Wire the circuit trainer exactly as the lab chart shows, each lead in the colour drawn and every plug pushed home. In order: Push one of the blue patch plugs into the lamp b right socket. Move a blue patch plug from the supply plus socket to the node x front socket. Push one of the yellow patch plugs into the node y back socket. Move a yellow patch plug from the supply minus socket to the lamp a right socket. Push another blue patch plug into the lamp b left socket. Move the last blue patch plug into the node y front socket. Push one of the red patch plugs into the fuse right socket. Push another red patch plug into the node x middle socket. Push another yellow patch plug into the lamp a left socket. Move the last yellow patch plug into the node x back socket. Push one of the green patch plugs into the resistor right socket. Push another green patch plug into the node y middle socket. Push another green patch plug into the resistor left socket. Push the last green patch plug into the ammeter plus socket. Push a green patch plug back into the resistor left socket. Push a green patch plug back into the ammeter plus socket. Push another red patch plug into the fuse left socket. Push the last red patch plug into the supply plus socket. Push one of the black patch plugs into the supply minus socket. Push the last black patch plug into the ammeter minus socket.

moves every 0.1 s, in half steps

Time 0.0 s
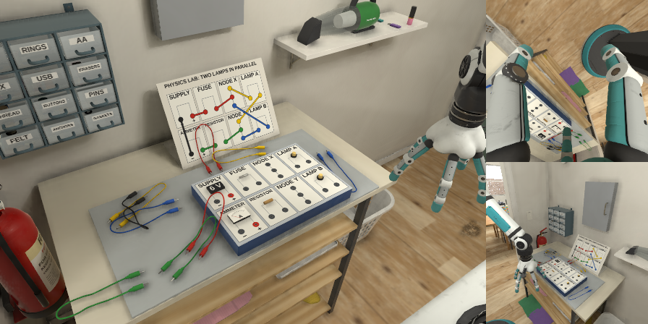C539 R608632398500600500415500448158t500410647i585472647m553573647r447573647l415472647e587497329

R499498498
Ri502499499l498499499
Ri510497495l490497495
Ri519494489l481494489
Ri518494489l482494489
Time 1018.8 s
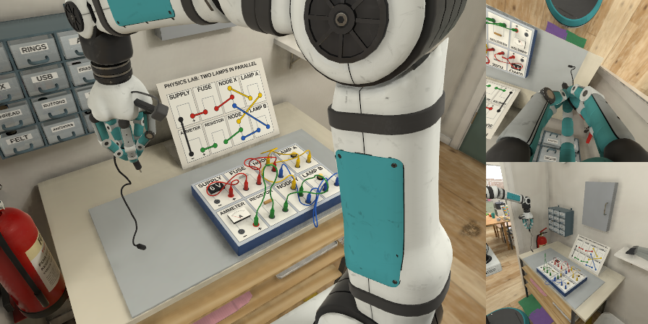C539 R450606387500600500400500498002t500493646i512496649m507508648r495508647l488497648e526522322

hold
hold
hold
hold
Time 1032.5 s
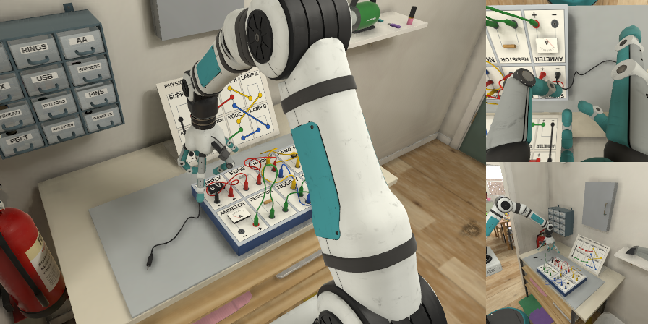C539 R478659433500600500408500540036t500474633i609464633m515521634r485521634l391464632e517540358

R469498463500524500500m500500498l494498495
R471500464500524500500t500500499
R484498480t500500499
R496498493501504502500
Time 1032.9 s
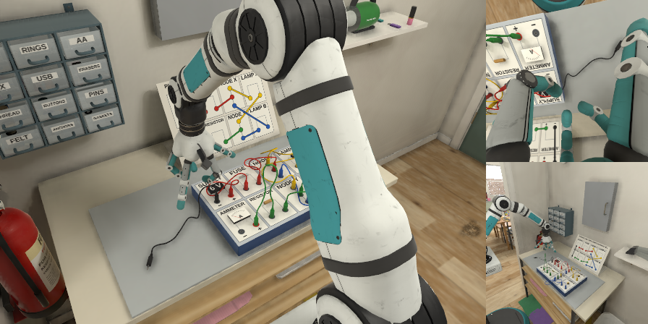C539 R473659427500600500414500551036t500474633i612463630m515521633r485521632l387463629e515538355

R502498499
hold
Ri504499495l496499496
Ri496501504l505502504
Ri484505513l516505513
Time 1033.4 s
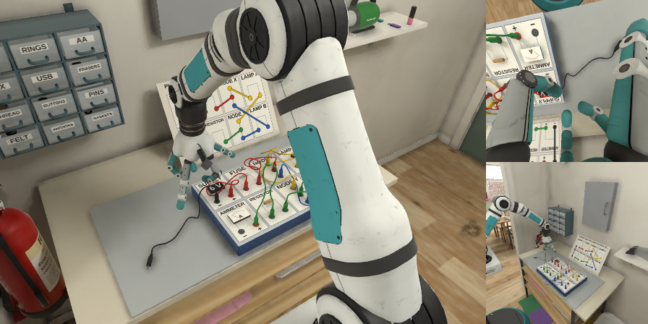C539 R473659427500600500414500551036t500474632i612464630m515521633r485521632l387463629e515538355

Ri486504511l516505513
Ri484505511l516505511
Ri483506510l517506510
Ri483506509l517506509
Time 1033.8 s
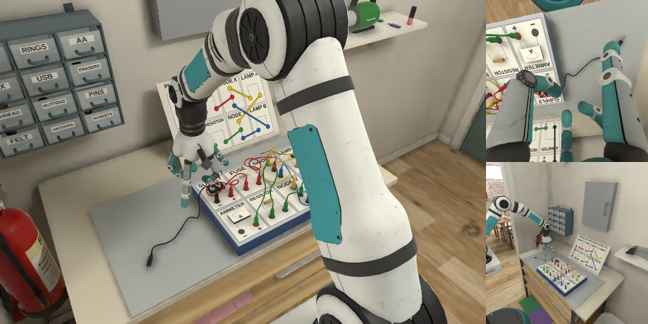C539 R473659427500600500414500551036t500474632i587472648m515521633r485521632l412472647e515538355

Ri482506508l518506508
Ri487504505l512504505
Ri490503503l507502502
Ri494502502l505501501
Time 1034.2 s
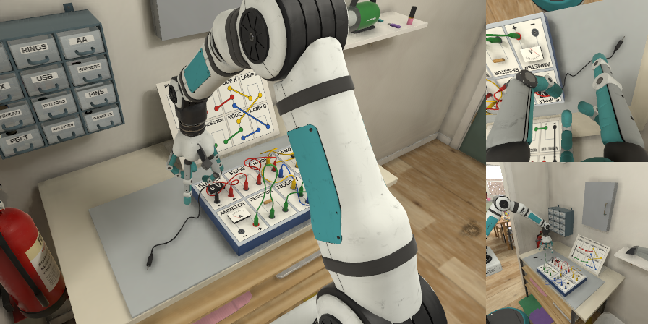C539 R473659427500600500414500551036t500474632i571477654m515521633r485521632l428477654e515538355

Ri495502501l505502501
Ri495502501l508503501
R501492498500502500500i497501500l509503501
R496468493498508499500i495501500l508502501
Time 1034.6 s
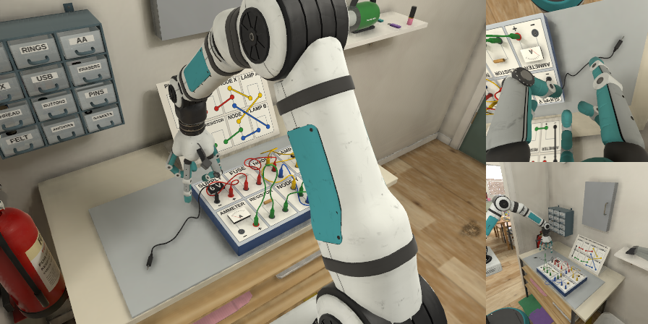C539 R472658427500600500415500552036t500474632i566479655m515521633r485521632l437480655e516538354

R487442485496514499500i495502500l508502500
R470430467494524500500i493502500l508502500
R452432447489534499500i492503500l507502500
R433456431487542497500i492503500l507502499
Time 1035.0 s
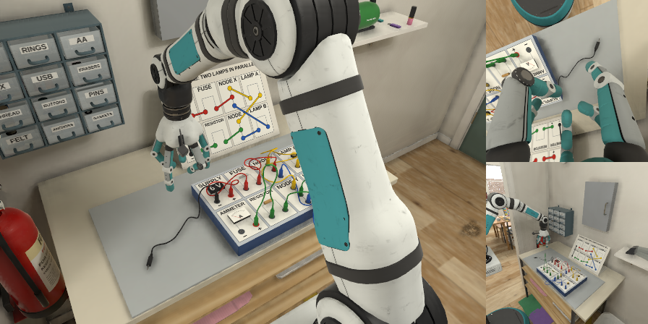C539 R464644419500600494427504568036t500474632i558481655m515521633r485521632l445482655e516534348

R422492422485548498500i492503500l506502499
R427538425484552496500i493502499l506502499
R441574437483554492500i494502499l506502499
R459600455483552492500i495501499l506502498
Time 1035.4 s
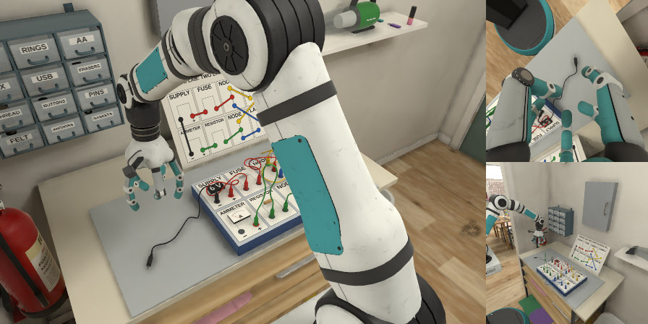C539 R449654404501599483459516590036t500474632i549484654m515521633r485521632l453484654e508538348

R471614471485550492500i495502498l505502498
R482618478485548492500i495502498l505502498
R484616481487542491500i495502498l505502498
R487606485492532494500i494502498l506502497
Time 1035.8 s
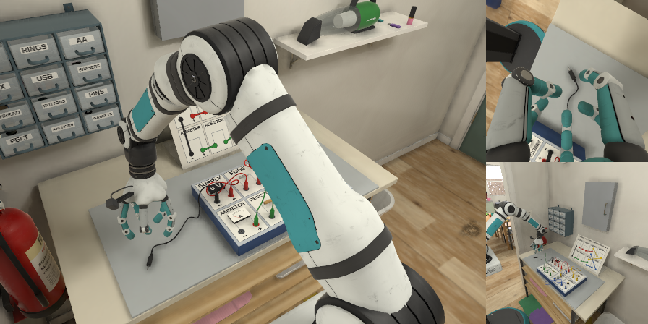C539 R445676399501596474489526596036t500474632i544486652m515521633r485521632l458486651e498551358

R489594484495524495500i494502498l505502497
R492574488i494501497l505502497
R493558491498504501500i495501497l504502497
R496530495i495501497l503501498
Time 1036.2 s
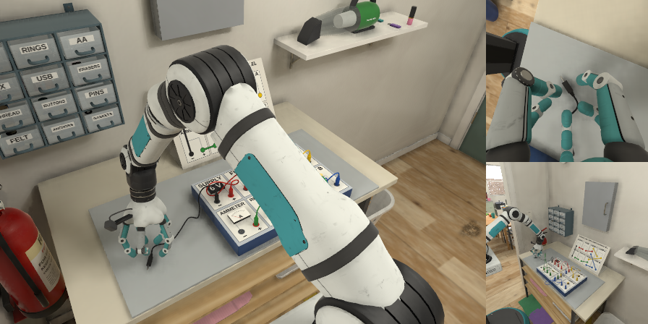C539 R442695396500595470500530595036t500474632i536488648m515521633r485521632l466489647e492561362

R501510498
hold
hold
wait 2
R502502499
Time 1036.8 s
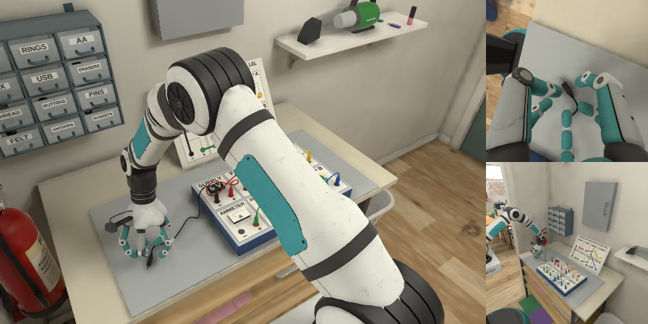C539 R442695396500596470500530596036t500474632i534489647m515521633r485521632l467489647e491562363

R500506500
R500504500500502500500
hold
R502498499
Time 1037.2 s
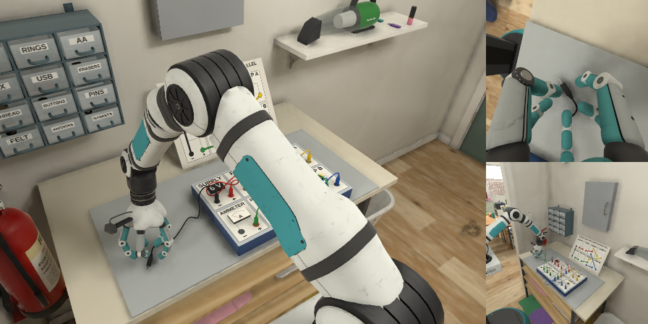C539 R442696397500596470501530596036t500474632i534489647m515521633r485521632l467489647e491563363

hold
Ri498501500l502500500
hold
Ri496501499l504501499
Ri496501499l504501499
Ri496501499l504502499
Ri496501499l504501499
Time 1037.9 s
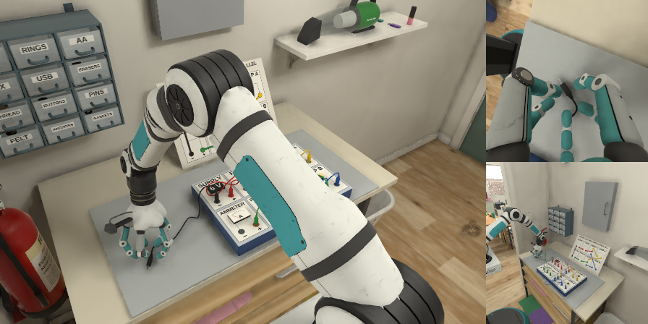C539 R442696397500596470501530596036t500474632i529490646m515521633r485521632l471491646e491563363

Ri496501499l504501499
Ri496502499l504501499
Ri496502499l504501498
Ri496502498l504502498
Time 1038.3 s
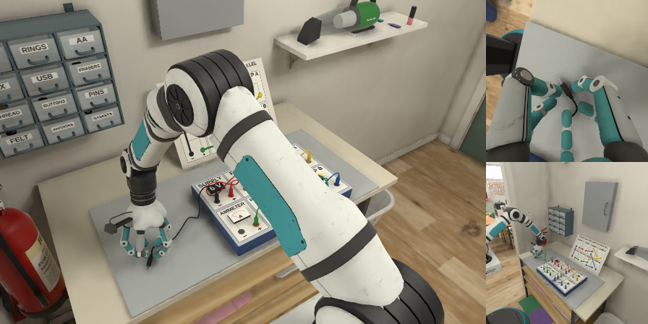C539 R442696397500596470501530596036t500474632i525492645m515521633r485521632l476492644e491563363

Ri496501498l504502498
Ri496501498l504501498
Ri496501498l504501498
hold
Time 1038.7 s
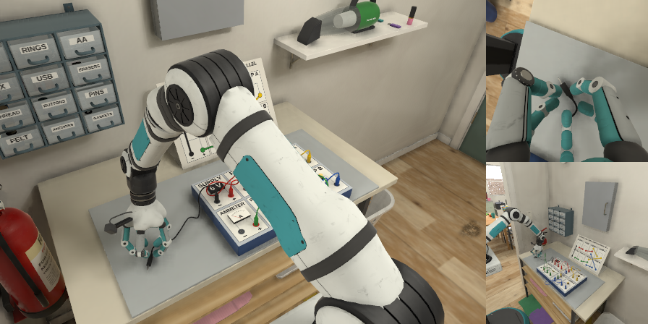C539 R442696397500596470501530596036t500474632i521493643m515521633r485521632l480493642e491563363

R502508499i497501499
R502516499i497501499l502501500
R504520499i497501499l502501500
R502518499i497501499
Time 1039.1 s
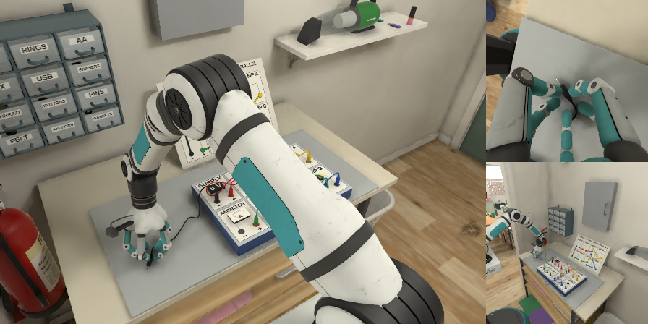C539 R442700396500596470501530596036t500474632i517494642m515521633r485521632l482494642e490565364

R502514499i497501499l502501499
R502508499i497501499l502501499
Ri497501498l502501499
R504500499l502501499
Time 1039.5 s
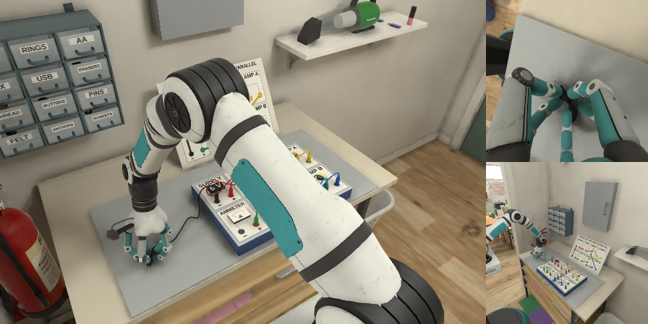C539 R442702397500596470501530596036t500474632i514496640m515521633r485521632l484495641e489567365

R504500499i497501498l502501499
R502500499l502500499
R502500499l502500499
Ri498501499l502500499
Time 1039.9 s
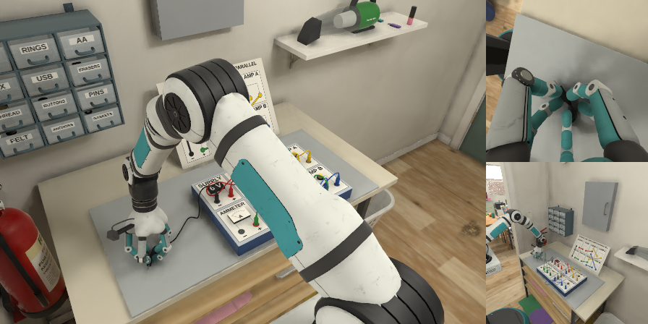C539 R442702397500596470501530596036t500474632i512496639m515521633r485521632l486495640e489567365

R502500499
R502500499
Ri498500499l502501500
R504500499l501501500
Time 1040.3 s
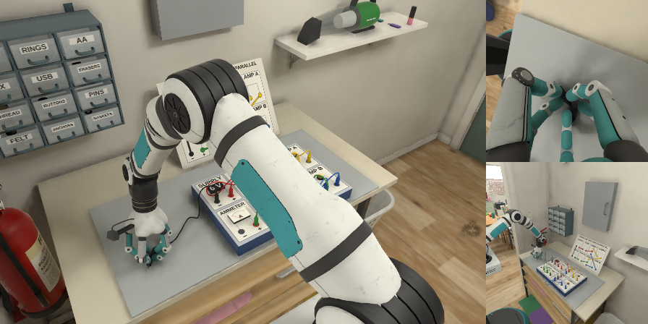C539 R442702397500596471501529596036t500474632i511496638m515521633r484521632l487496640e489567365

Ri499500500
hold
hold
R502502499
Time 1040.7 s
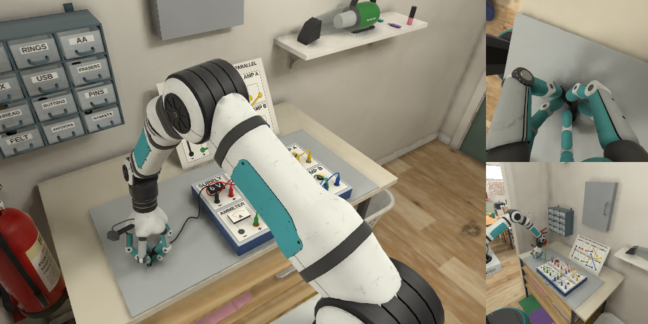C539 R442702397500596471501529596036t500474632i510496639m515521633r485521632l487496640e489567365

R502506499
hold
Ri499501500
R503506497
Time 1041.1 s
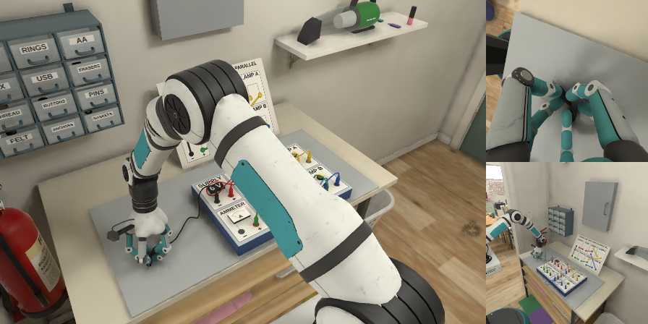C539 R442703397500596471501529596036t500474632i511496639m515521633r485520632l487496640e489568365

hold
Rl501500500
hold
Ri498501499
hold
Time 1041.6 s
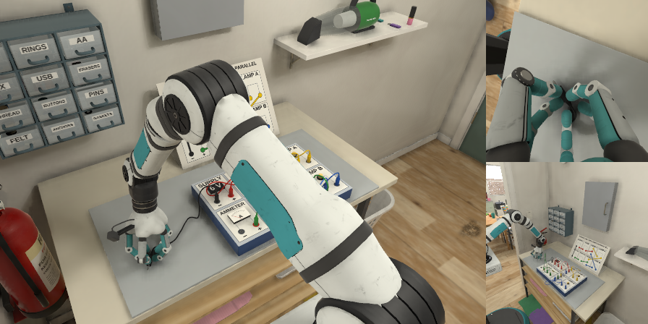C539 R442703397500596471501529596036t500474632i511496639m515521633r485520632l487496639e489568365

R502498499500500500500
hold
hold
hold
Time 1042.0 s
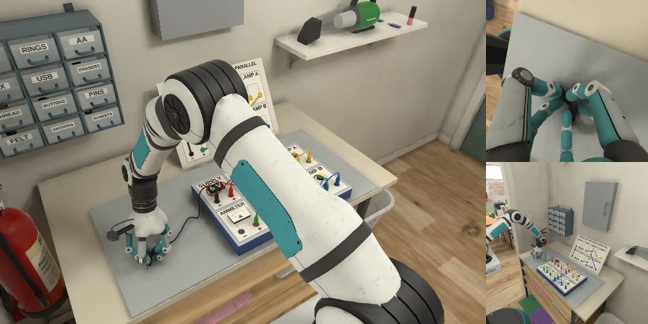C539 R442703397500596471501529596036t500474632i511496639m515521633r484520632l487495640e489567365

hold
R504504499
R503510497
hold
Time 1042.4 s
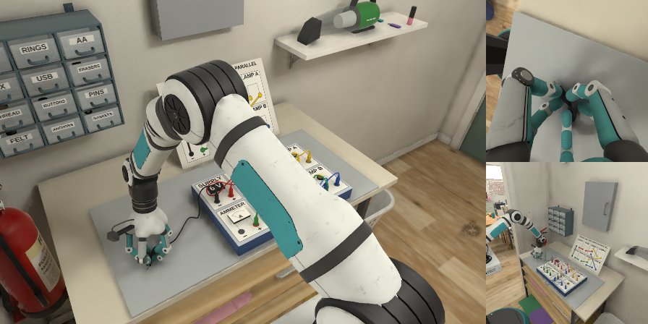C539 R442703397500596471501529596035t500474632i511496639m515521633r485520632l487495639e489568365

Rr500501501l501501500
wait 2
Ri490503496l509504498
Ri489504495l510504497
R501508498499500502500
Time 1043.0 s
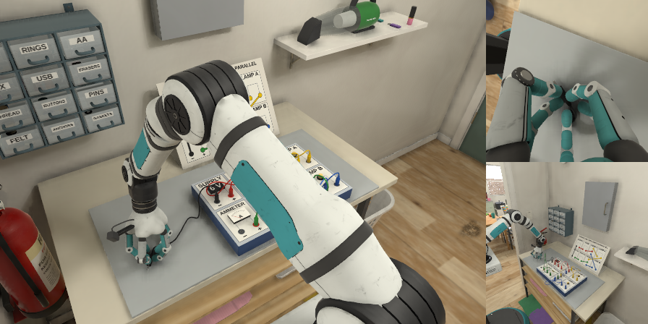C539 R442703397500596471501529596035t500474632i510497639m515521633r485520632l487496640e489568365

Ri490503494l509503496
Ri490502494
hold
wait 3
R502496499
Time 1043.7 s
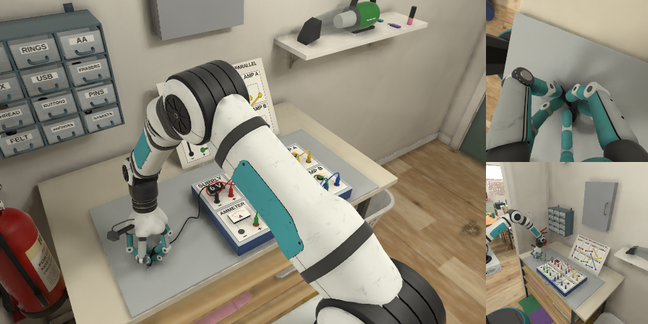C539 R442703397500596471501529596036t500474632i509497639m515521633r485521633l487496640e489568365

R504482499
R504464501
R506448500
R505450503
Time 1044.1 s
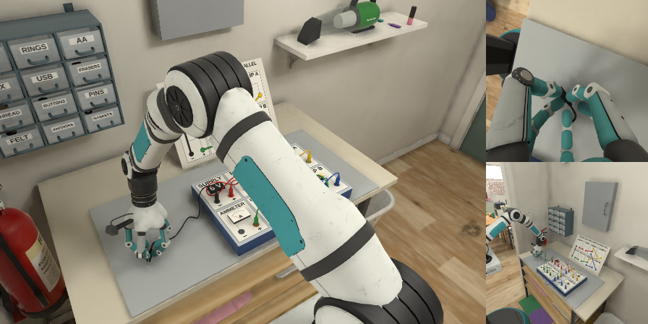C539 R442696397499596471501529596036t500474632i509499640m515521633r485521633l487498641e491563363

R505462503l510500495
R504480501
hold
hold
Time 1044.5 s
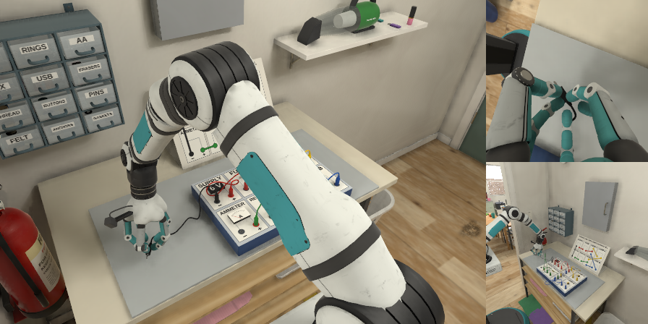C539 R443692397499596471501529596036t500474632i509499640m515521633r485521633l488498641e493560362

hold
Rm499499504r502498503
hold
Rm500500504r501498503
Rm501502504r499501504
Rm502503504r498502504
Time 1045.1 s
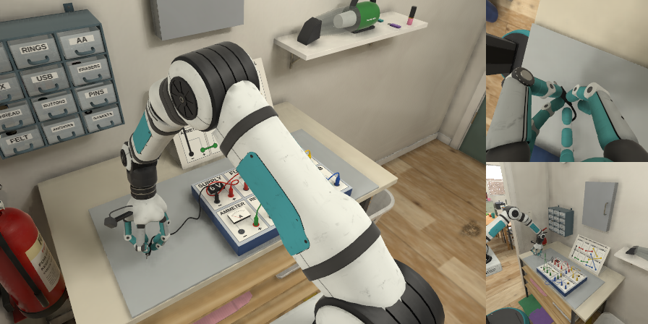C539 R443692397499596471501529596037t500474632i509499640m516522639r485521638l488498641e493560362

Rm502503504r498503504
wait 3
Rm503504504r498503504
hold
Rm503504504r498503504
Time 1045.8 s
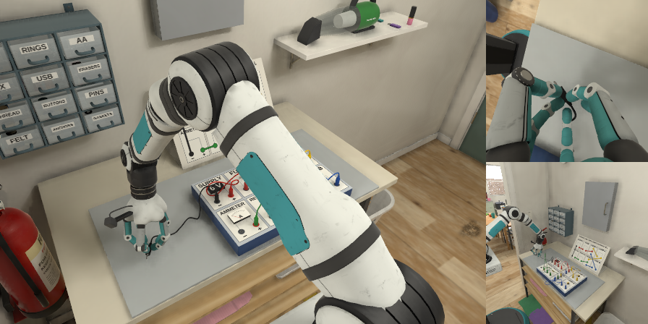C539 R443692397499596471501529596045t500474632i509499640m520528645r482525644l488498641e493560362

Rr498503503
hold
Rm501501501
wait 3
Rm495494501r505494501
hold
Rm495494501r505493501
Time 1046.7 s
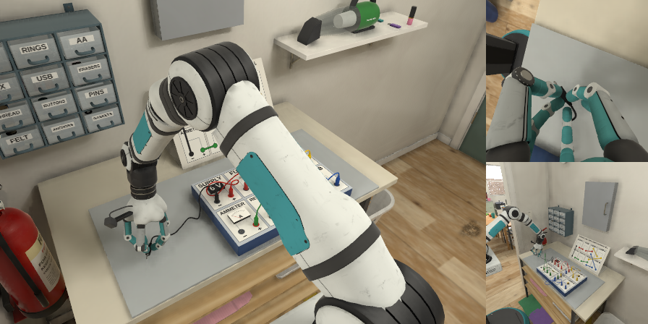C539 R443692397499596471501529596045t500474632i509498640m520528648r482525647l488498641e493560362

Rm495493501r504493501
Rm495493500r505492500
Rm494492499r505492499
hold
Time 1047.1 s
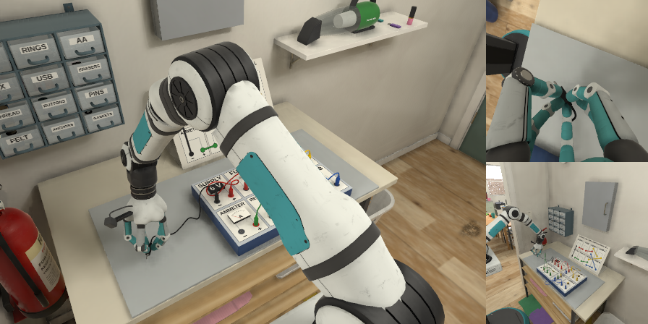C539 R443692397499596471501529596030t500474632i509499640m513519648r488516648l488498641e493560362

hold
hold
Rt500510505m498497499
hold
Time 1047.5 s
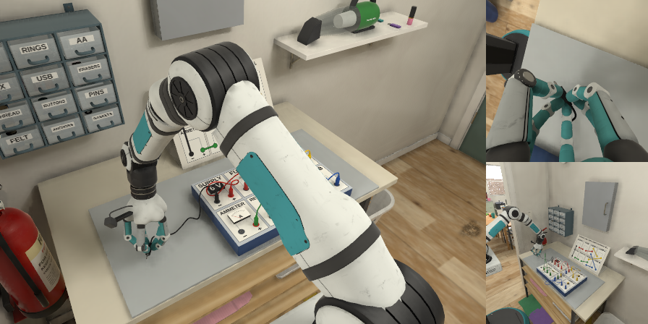C539 R443692397499596471501529596022t500478635i509498640m510515647r490513647l488498641e493560362

Rt500510505
Rt500509504
Rt500510503l509501496
Rt500510502l509502496
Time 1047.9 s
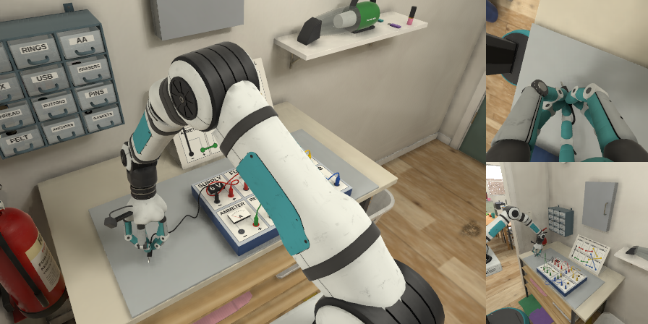C539 R443692397499596471501529596014t500489641i506500638m509513647r489514648l491498640e493560362

Rt500494507r502499499l506502498
Rt500489505r503498498
Rt500489503r504497497
Rr504497496
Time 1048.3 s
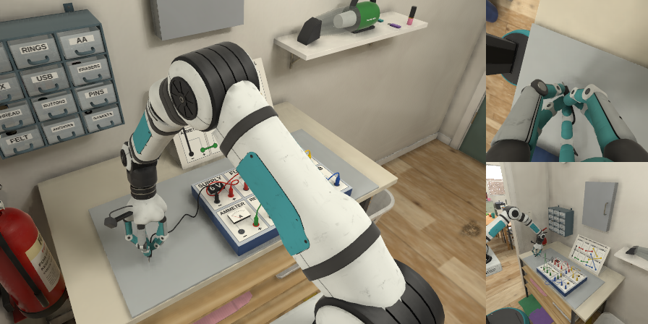C539 R443692397499596471501529596020t500480647i504500636m510513647r490513647l492499641e493560362

Rt500497500r504497496
Rm499499500r504497497
Rr504497498
R502498501m498499500r503497500
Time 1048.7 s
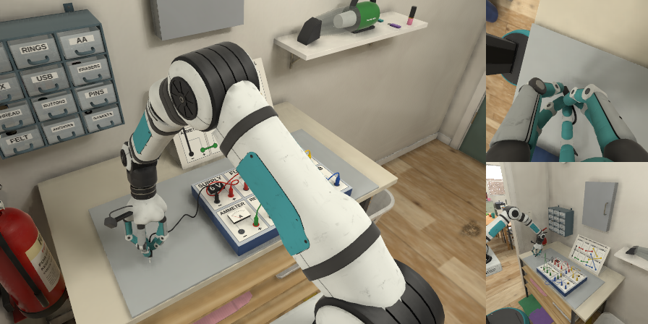C539 R443692397499596471501529596020t500478647i504499636m511513647r491513645l492499641e493560362

R503506503m497499499r503497501
R502516508m496499499r502497501
R503522510
R503522510
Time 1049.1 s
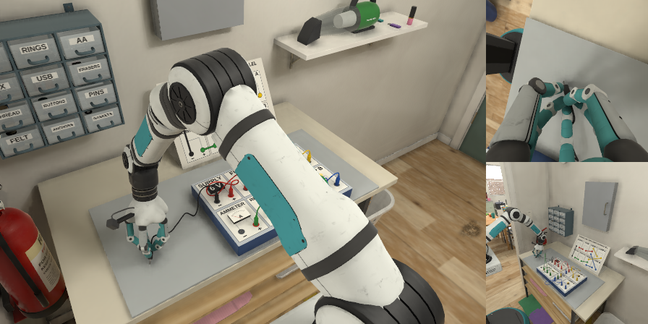C539 R443695399500596471501529596019t500478647i504499636m509513647r491512648l492499641e492563364

R502520508
R502516506
R503510503
R502502501
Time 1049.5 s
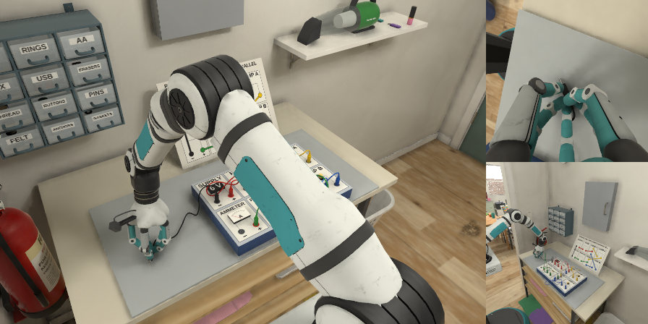C539 R443699400499596471501529596020t500478647i504499636m509513647r491512648l492499641e491566365

hold
hold
Rt500492500i498500502m505507500r495507500l493496506
Ri514495508l490495503
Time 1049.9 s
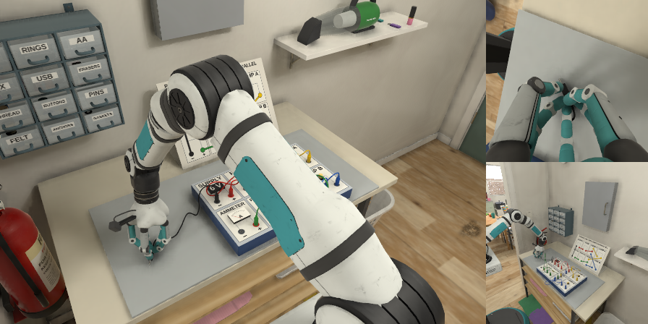C539 R443699400499596471501529596026t500474647i503499637m511515647r489514648l489497643e491566365

Ri513495507
Rm506507500r495507500l492497500
Ri512496504m505506500r495507500l489497502
Ri512496503r496506499l488496503
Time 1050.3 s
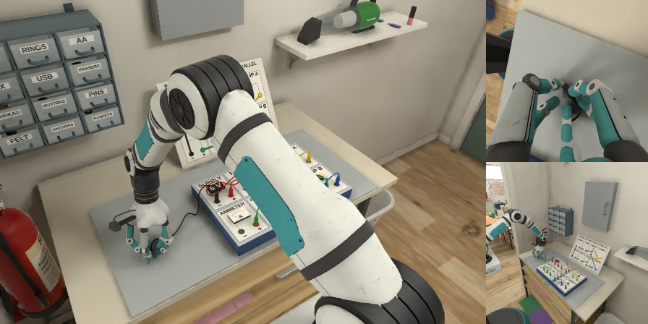C539 R443699400499596471501529596040t500470647i517494644m516522647r484521648l480493644e491566365

Ri512496503
hold
hold
Rl499500500
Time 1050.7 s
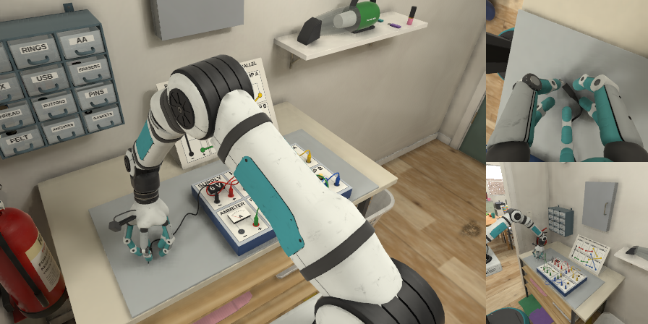C539 R443699400499596471501529596045t500470647i528491646m518525647r482524647l471490647e491566365

R502496499
R502484499
R502472499
R504466499
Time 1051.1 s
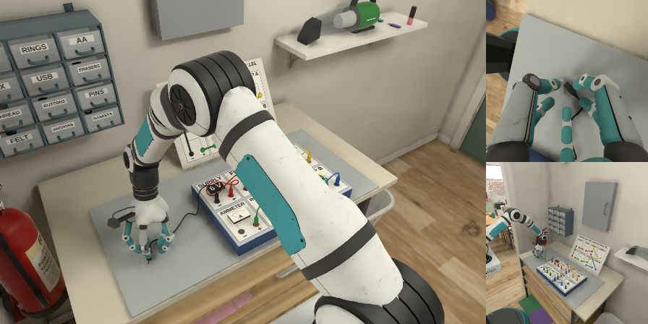C539 R443695400499596471501529596045t500470647i528491647m518525647r482525647l471491647e492564365

R504472499
R502482499
hold
R502498499
hold
